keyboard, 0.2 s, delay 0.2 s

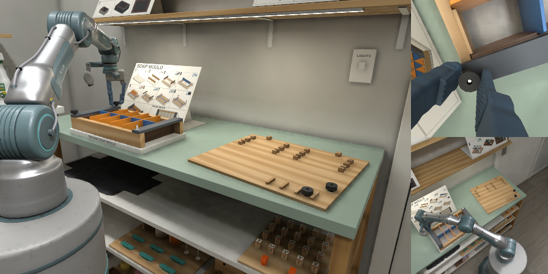R -423 260 1328, 0 100 0, -95 0 -31, 25. Base. Camera 359, 0 30 95, 100 -1 0

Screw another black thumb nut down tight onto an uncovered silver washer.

> d2 w5 e23 x25
